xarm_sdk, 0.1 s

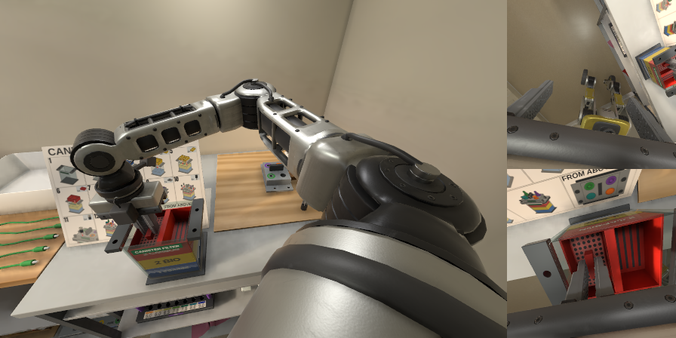R 421 -112 151, 0 0 -100, -70 -71 0, 11. L 362 178 418, 0 0 -100, 0 -100 0, 110. Base. Head -54 38. Camera 90 -70 504, 46 -64 -61, -81 -59 0
right.set_servo_cartesian([421.3, -112.1, 151.4, 179.9, 0.1, -44.7])
right.set_gripper_position(84)
left.set_servo_cartesian([361.8, 178.5, 417.6, 179.8, 0.0, 0.0])
left.set_gripper_position(850)
base.move(0.0, 0.0, 0.0)
head.move(-54.1, 37.9)

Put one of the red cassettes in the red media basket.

right.set_servo_cartesian([421.1, -112.0, 150.3, 179.9, 0.0, -44.7])
right.set_gripper_position(176)
left.set_servo_cartesian([362.0, 178.5, 417.4, 179.9, 0.0, 0.0])
head.move(-54.0, 37.9)
